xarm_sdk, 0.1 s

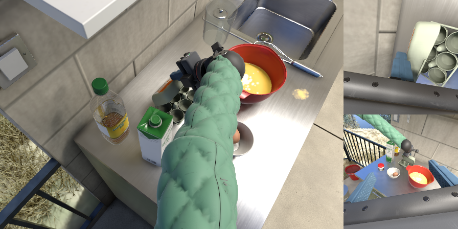R 763 -50 1359, 26 93 -26, 92 -16 36, 110. L 1040 481 1053, 51 49 -70, -51 -48 -71, 0. Camera 565 592 1677, 48 -11 -87, -16 -99 4
right.set_servo_cartesian([763.0, -50.5, 1358.8, 125.8, -63.4, 131.4])
right.set_gripper_position(850)
left.set_servo_cartesian([1040.1, 481.4, 1052.9, -134.6, 0.0, -46.3])
left.set_gripper_position(0)

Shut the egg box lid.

right.set_servo_cartesian([763.5, -50.3, 1358.5, 125.6, -63.4, 131.5])
left.set_servo_cartesian([1020.4, 461.8, 1037.5, -134.8, 0.1, -46.3])
